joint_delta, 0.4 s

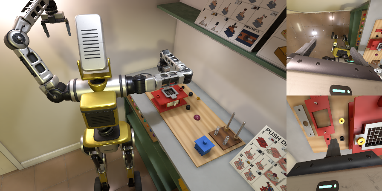R joints 72 82 -72 97 87 -90 86, 394 -458 146, 1 0 -100, -95 -33 -1, 0. L joints 168 25 -135 71 151 -115 31, 343 212 567, 0 0 -100, 0 -100 0, 110. Torso joints 476. Base. Camera -737 -117 987, 74 -12 -66, -16 -99 0

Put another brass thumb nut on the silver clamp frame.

R500500501501499497494500 L500499500500500500501500 B500500495
